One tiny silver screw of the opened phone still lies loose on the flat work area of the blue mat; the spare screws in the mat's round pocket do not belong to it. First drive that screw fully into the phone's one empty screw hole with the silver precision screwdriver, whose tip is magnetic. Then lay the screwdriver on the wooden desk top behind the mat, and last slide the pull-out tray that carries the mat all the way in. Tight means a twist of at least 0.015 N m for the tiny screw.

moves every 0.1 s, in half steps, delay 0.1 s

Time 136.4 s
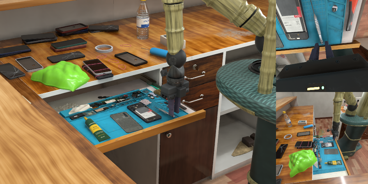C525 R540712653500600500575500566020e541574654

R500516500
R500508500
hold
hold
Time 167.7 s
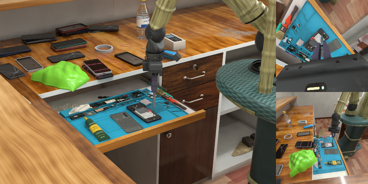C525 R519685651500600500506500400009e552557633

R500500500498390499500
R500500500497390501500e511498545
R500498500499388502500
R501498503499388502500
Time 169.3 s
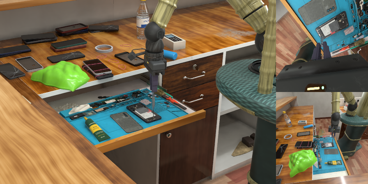C525 R519685651500600500461500592009e559560668

R501500498499388502500
R500500500497388501500e510524547
R500500500500390500500
R501500498500390500500e508528543
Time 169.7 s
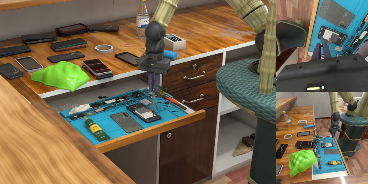C525 R519685651500600500405500531009e561565677

R504500498500388500500
R502500501500388500500
R500500500500388500500
R501500498500390500500e507530536
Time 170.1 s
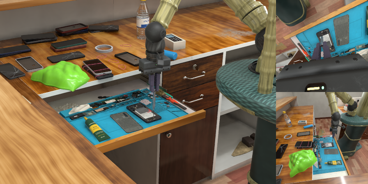C525 R519685651500600500413500450009e563570685

R503498499500390500500
R502500501500388500500
R500500500500388500500
R500500500500388500500e506532530
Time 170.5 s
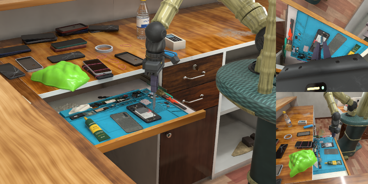C525 R520685651500600500480500402009e564576692

R502500501498388499500e508544539
R502500501498418499500
R500500500500464500500
hold
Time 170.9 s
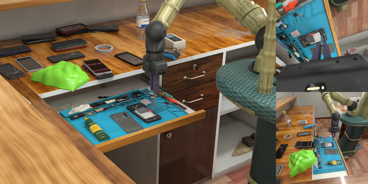C525 R520685651500600500546500411009e565583699

hold
hold
R500502500500500500500
R500504500
R500504500
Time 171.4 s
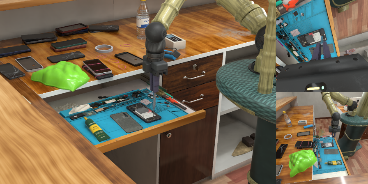C525 R520685651500600500547500412009e565583698

R500504500500508500500
R501504498500546500500e498496496
R501502498500588500500
R499502497500608500500
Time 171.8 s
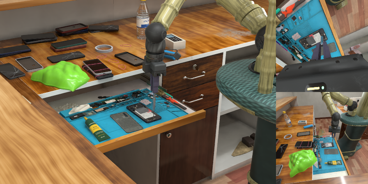C525 R520686651500600500525500403009e565583698

R498504499500614500500e494478480
R500504500500614500500
R500502500500612500500
R500504500500612500500e493476474
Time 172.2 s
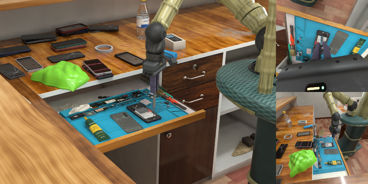C525 R520686651500600500444500417009e564578693

R500504500501612498500
R500504500501612498500
R499504502501612498500e491478470
R499502502500612500500
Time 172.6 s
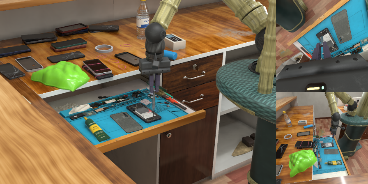C525 R519686650500600500401500487009e562572687

R499504502500612500500
R500504500503612499500
R500502500501612498500e490480460
R501504503500612500500
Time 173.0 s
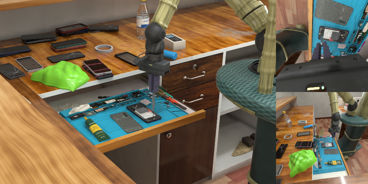C525 R519686651500600500418500557009e561566678

R501504503500612500500
R500504500501612498500
R500504500501612498500e487486458
R502502501501612498500
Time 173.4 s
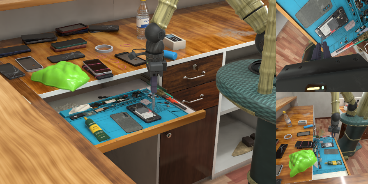C525 R519686651500600500498500600009e559562669

R502502501500614500500
R502504501500614500500
R500502500501612498500
R500502500501612498500
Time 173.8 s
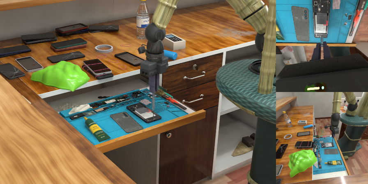C525 R519686651500600500567500574009e557559660

R501504498500612500500e491496463
R503502499502612501500
R501502498500612500500
R501504498500612500500
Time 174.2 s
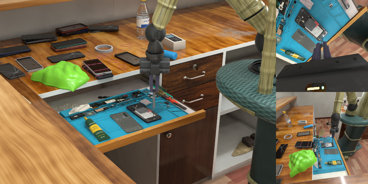C525 R519686651500600500599500489009e555557651

R501504498500612500500
R501502498501612498500e490500467
R501502498501612498500
R501504498500612500500
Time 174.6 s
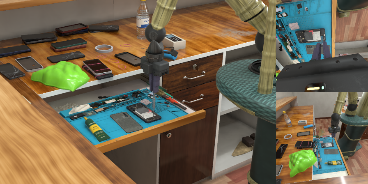C525 R519686651500600500557500418009e554557644

R501502498500612500500
R501502498501612498500
R501504498501604498500
R501502498500564500500
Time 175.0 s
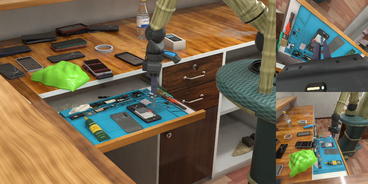C525 R519686651500600500477500403009e552557635

R500502500500522500500
hold
hold
R500498500
R500494500500492500500
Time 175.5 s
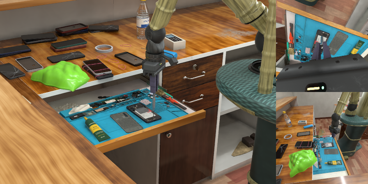C525 R519686651500600500459500409009e551558632

R500494500500460500500
R500496500500424500500
R500500500500404500500
R500500500500396500500
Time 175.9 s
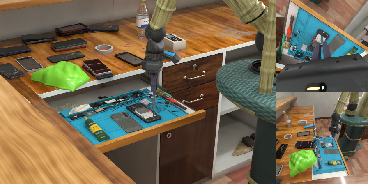C525 R519685651500600500487500401009e552557634

R502500501500390500500
R502498501498390499500
R500498500498388499500
R499500502497390501500
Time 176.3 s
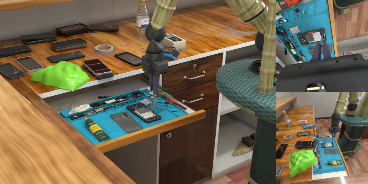C525 R519685651500600500555500417009e554556642

R500500500499390502500
R500500500500390500500
R498500499500388500500
R500500500498390499500
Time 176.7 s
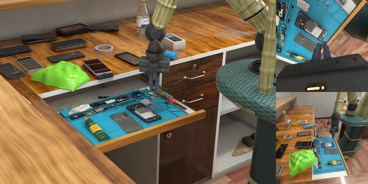C525 R519685651500600500600500497009e555556649

R500500500498390499500e510508547
R500498500500390500500
R500498500499390502500
R500500500500390500500
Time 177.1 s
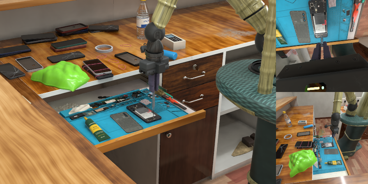C525 R519685651500600500569500573009e557558658

R500500500500388500500
R500500500498388499500
R502500501498390499500e509518552
R501500498500390500500
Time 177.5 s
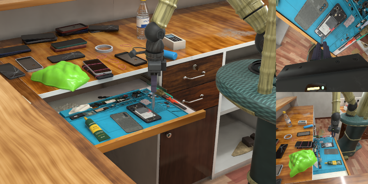C525 R519685651500600500491500600009e559560667

R501500498499390502500
R501500498500390500500e511524545
R502500501500388500500
R500500500500388500500
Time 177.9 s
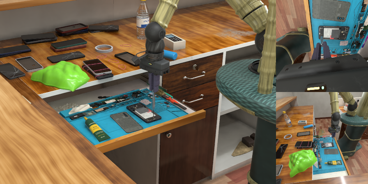C525 R519685651500600500420500560009e561565677

R501498498500390500500
R501500498500388500500
R501500498500388500500e507530540
R500500500500390500500
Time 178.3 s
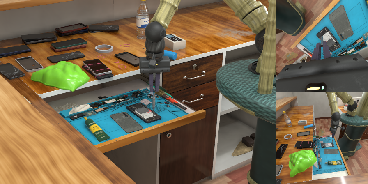C525 R519685651500600500402500479009e563570685

R502500501498388499500
R500500500498388499500
R500500500499388502500
R500500500499390502500e507530529
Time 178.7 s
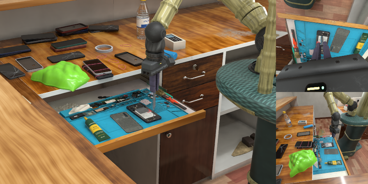C525 R520685651501600500450500413009e564576692

R501500498500390500500
R500500500500388500500e505538529
R500498500500418500500
R500498500500464500500e502516511
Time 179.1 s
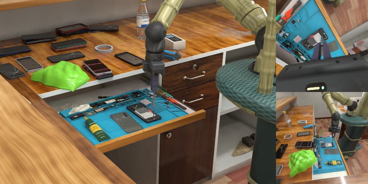C525 R520685651500600500532500405009e565583698

hold
R500500500
R500500500500500500500
R500500500
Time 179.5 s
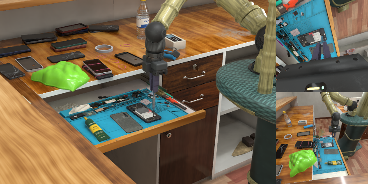C525 R520685651500600500547500412009e566585700

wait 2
R500502500
R500504500
R500504500
R500504500500508500500
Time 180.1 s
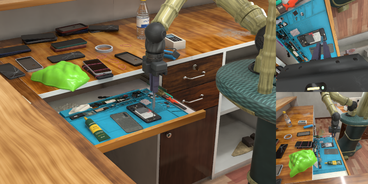C525 R519686651500600500547500412009e565586700

R500504500500546500500
R501502498500588500500e495482485
R501502498500610500500
R501504498500614500500e494478480
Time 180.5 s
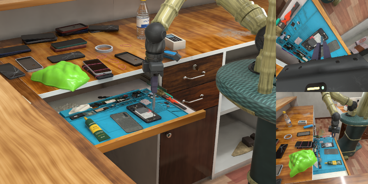C525 R519686651500600500505500400009e565584698

R500504500500614500500
R502502501500612500500e494478480
R500504500500614500500
R500504500501614498500
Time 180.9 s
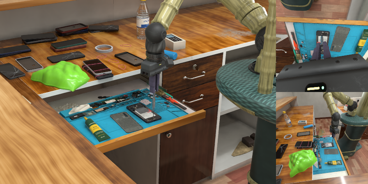C525 R519686651499600500428499431009e564578694

R500502500501614498500
R500504500500612500500e493478471
R500504500500612500500
R500502500500614500500
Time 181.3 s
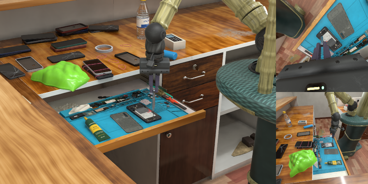C525 R519686651500600500400500509009e562572687

R500504500500614500500
R500504500500612500500e491480466
R500502500500612500500
R500504500500614500500
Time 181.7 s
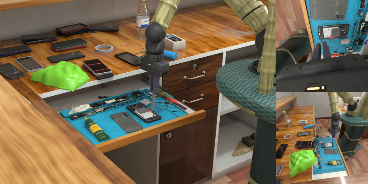C525 R519686651500600500441500581009e561567679

R500504500500614500500
R500504500500612500500
R499504502500614500500
R500502500500614500500e489488462
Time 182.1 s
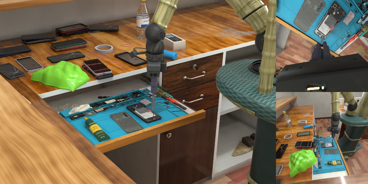C525 R519686651500600500522500598009e559562669

R500502500500612500500
R500504500500612500500
R500502500500614500500
R501502498500614500500
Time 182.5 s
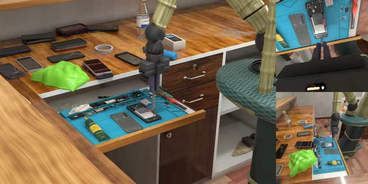C525 R519686651500600500588500548009e557559661

R501504498501614498500
R501504498501612498500
R501502498502612501500e491498463
R501502498502614501500
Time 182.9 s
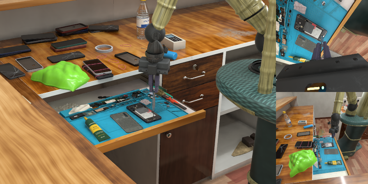C525 R519686651500600500594500465009e555557651

R500504500500614500500
R500504500500604500500
R500504500500566500500
hold
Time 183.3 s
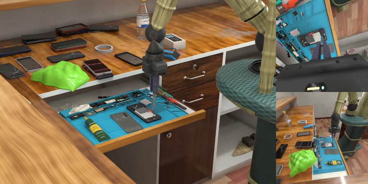C525 R519686651500600500542500409009e554557644

hold
R501504498501544498500
R503504499501588498500e489506452
R504504498501604498500e486510431
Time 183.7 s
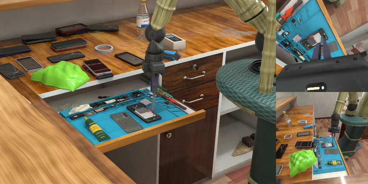C525 R519686651500600500516500401009e553557642

R501504498501596498500e483514424
R501504498500560500500
R498504499502522501500
hold
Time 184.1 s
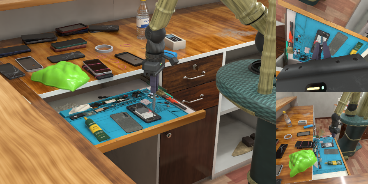C525 R519686651500600500462500408009e551558629

hold
R497484508505484496500e501500469
R495466516507464493500e506496454
R489460524513438487500e507496459
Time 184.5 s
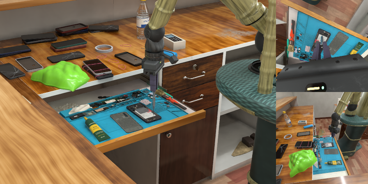C525 R519683652502600502469503405009e551558626

R483464537521418483500e504500469
R480466542524408482500
R479466543524406482500
R476464544522406481500
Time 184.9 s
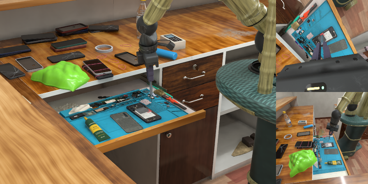C525 R515675660507598520531517406009e552558619

R474466543523406479500
R473466542525406480500
R474464540524406482500
R475464538524406482500
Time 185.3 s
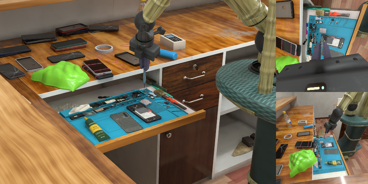C525 R509668669499591540587521455009e554556616

R472466539522406481500
R470466538522406481500
R469468540521410483500
R463476545519428486500
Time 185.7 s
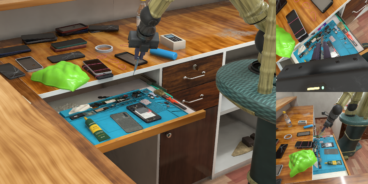C525 R503660678479585548596509526009e558552618

R455486557514448490500
R446496575508472496500
R443504587504490501500
R441508590
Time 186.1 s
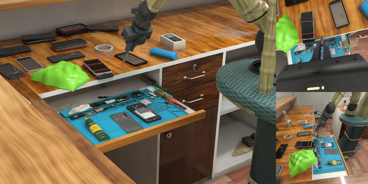C525 R493658692469583547583500556009e557552630

R438508591502500504500
R441510586e475542582
R448516576e477546576
R460524560e479544561
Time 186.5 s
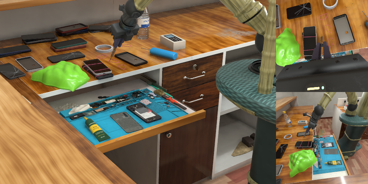C525 R480660711467582548582500557009e551561648

R471530541500502500500
R484520521
hold
R501502498498500499500
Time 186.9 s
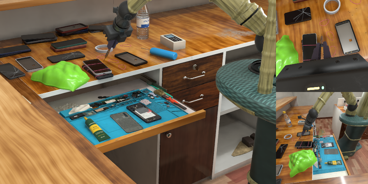C525 R475665719468581548583500556009e547569658

hold
hold
R502508497498500499508
R504516493
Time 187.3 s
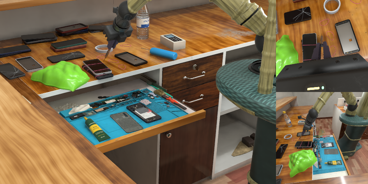C525 R475665718468582548583500556009e547569658

R513524484493500496500
R518530476488500492500
R520536473483500489500
R520542470478500486508
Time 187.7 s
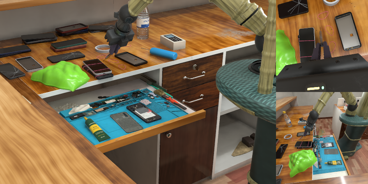C525 R478671714471586543583500556011e547570659

R518546473475500484500
R515548477475500484500
R511544483475500484500
R508538488475500484500
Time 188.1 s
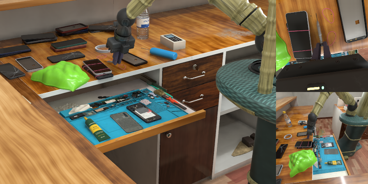C525 R481681709482595527583500556010e548574669

R504530493478500486500
R503520495482500488500
R502510497
R501504498497500498500
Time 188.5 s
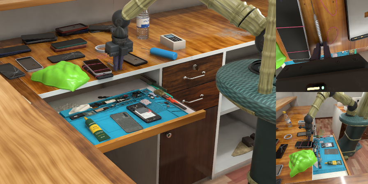C525 R482686708492599513583500556010e548583679

hold
hold
R500504500500500500510
hold
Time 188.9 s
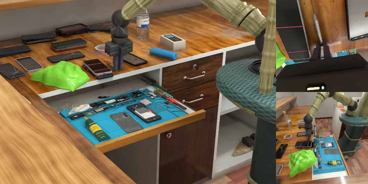C525 R482686708492599512583500556010e548584679

hold
hold
hold
hold
R502478497
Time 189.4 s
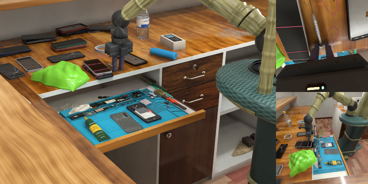C525 R482687707492599512583500556020e548584679

R507458490502498501500
R515456469506496506500
R527470448512492510500
R534480429517488514500
